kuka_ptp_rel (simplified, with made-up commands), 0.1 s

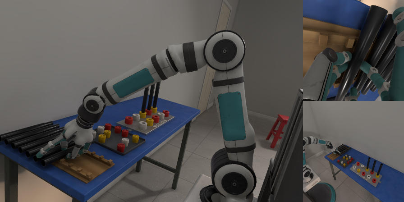R joints -15 12 116 -14 29 61, 603 121 33, 42 0 -91, 74 -58 34, 66, tips 0 -18 147, 97 -32 140, 12 17 148, -50 68 147, -17 -6 147. Torso joints 424. Base. Camera 46 652 475, 42 -87 -26, -87 -47 17

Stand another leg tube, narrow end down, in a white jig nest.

PTP_REL {A1 0.45, A2 -0.78, A3 -0.01, A4 1.29, A5 0.38, A6 -1.43}
GRIP(51.0)
